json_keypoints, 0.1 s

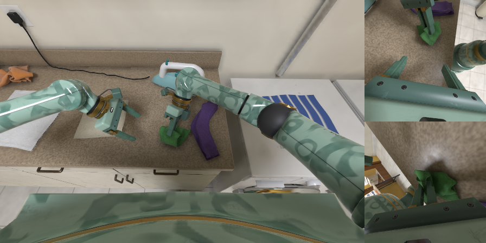R 376 45 947, -50 30 -81, 70 -41 -59, 9. L 373 177 997, 0 -57 -82, -100 1 -1, 89. Base. Head 0 58. Camera 105 0 1460, 53 0 -85, 0 -100 0
{"right": {"points": [436.0, 8.4, 1043.8, 365.5, 50.7, 955.2, 385.6, 39.0, 938.2]}, "left": {"points": [372.8, 245.3, 1095.9, 318.4, 177.4, 996.8, 427.7, 176.3, 997.8]}, "base": [0.0, 0.0, 0.000], "head": [-0.001, 1.013]}

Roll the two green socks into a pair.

{"right": {"points": [451.3, -4.9, 1028.2, 376.0, 44.3, 947.8, 391.4, 34.3, 931.1]}, "left": {"points": [372.8, 245.4, 1095.8, 318.4, 177.5, 996.8, 427.7, 176.5, 997.7]}, "base": [0.0, -0.1, 0.000]}
